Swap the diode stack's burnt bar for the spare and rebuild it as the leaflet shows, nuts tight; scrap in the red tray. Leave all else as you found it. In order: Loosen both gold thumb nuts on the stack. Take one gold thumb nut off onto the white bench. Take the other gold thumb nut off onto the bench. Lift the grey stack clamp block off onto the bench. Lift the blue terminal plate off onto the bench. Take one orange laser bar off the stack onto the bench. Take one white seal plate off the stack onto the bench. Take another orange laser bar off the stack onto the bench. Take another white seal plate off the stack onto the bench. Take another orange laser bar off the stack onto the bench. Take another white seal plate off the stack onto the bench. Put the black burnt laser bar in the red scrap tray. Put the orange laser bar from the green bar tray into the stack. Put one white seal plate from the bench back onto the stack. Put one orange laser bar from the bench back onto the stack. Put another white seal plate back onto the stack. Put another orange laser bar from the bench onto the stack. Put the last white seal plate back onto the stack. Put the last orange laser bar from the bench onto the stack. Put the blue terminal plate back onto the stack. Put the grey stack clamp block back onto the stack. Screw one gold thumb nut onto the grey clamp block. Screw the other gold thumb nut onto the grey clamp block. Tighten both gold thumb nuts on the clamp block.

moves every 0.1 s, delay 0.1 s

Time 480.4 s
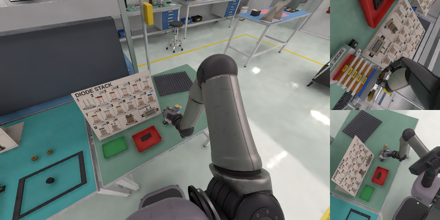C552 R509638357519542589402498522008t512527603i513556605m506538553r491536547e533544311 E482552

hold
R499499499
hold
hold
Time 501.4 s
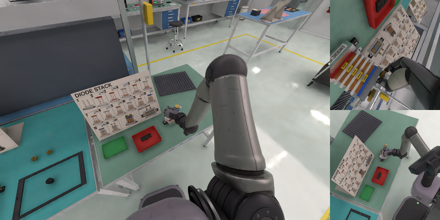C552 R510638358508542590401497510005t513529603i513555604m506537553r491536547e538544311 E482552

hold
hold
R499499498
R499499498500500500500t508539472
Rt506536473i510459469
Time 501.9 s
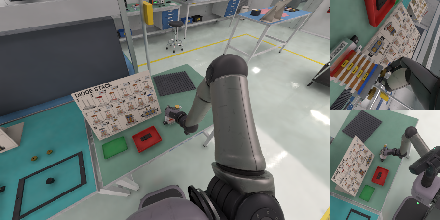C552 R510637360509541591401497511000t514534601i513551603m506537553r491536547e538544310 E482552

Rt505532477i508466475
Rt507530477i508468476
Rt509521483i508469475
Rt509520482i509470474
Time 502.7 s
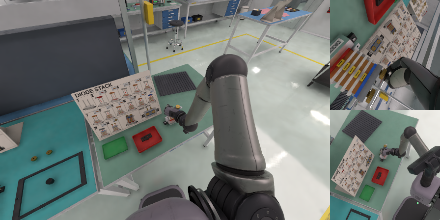C552 R510637360509541591401497511000t507550593i515539600m505538553r491536547e539544309 E482552

Rt502461510i499530506m500499505r500499505
Ri501530503m500499504r500499505
Rt504475503i501522500r500500504
Rt503492500i500505499m500500504
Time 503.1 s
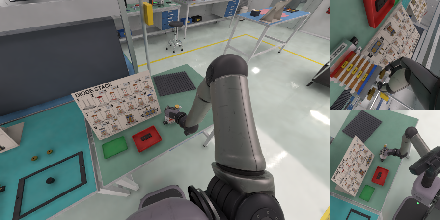C552 R510637359509542590401497511022t509517603i514566606m505537558r491534552e539544312 E482552

Rt502499500i499497500m500500504
R499499499i499494500
Rt501504501
Ri500498500
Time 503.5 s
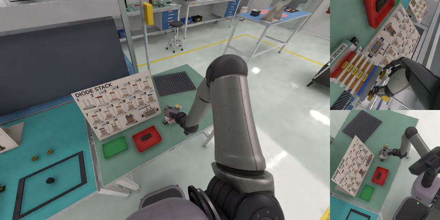C552 R510638359508542590401498510033t511508604i514571606m505537562r491534555e539544311 E482552

Ri500499500
hold
Rt501501500i499499500
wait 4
R498496497
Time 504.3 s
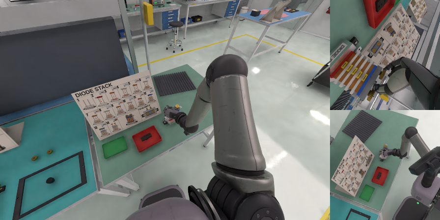C552 R510637359508542590401497510027t513512604i513567606m505537562r491534555e539544311 E482552

R496488494
R497479493
R501472495
R510470499
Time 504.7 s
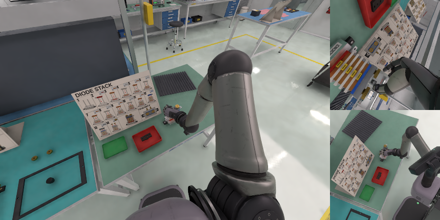C552 R510633357508542590401497510027t513512604i513567606m505537562r491534555e539541310 E482552

R522471504
R533473508
R539475510
R541476510e527482481
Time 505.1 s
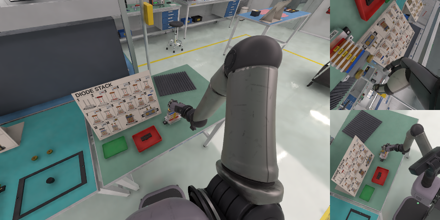C552 R518623359508542590401497510027t513512604i513567606m505537562r491534555e544532304 E482552

R540476510e527484480
R538478509
R532481507
R523486505
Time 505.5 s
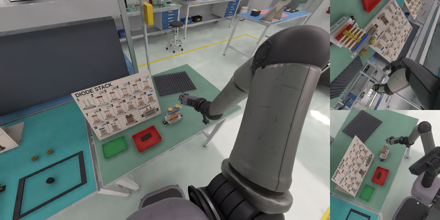C552 R532615363508542590401497510027t513512604i513567606m505537562r491534555e552526297 E482552

R512492503
R504496501
hold
hold
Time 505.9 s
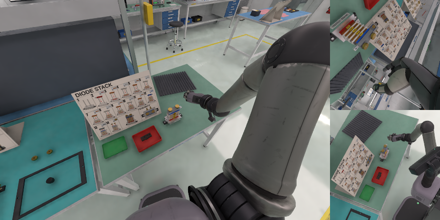C552 R537612364508542590401497510027t513512604i513567606m505537562r491534555e555524294 E482552

hold
hold
hold
hold
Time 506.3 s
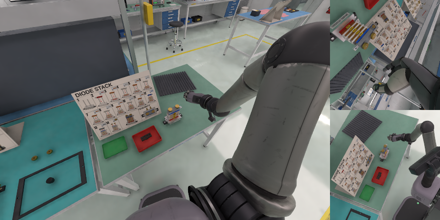C552 R537612364508542590401497510027t513512604i513567606m505537562r491534555e555524294 E482552

hold
hold
hold
hold
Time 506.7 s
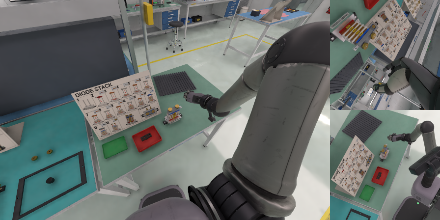C552 R537612364508542590401497510027t513512604i513567606m505537562r491534555e555524294 E482552

done
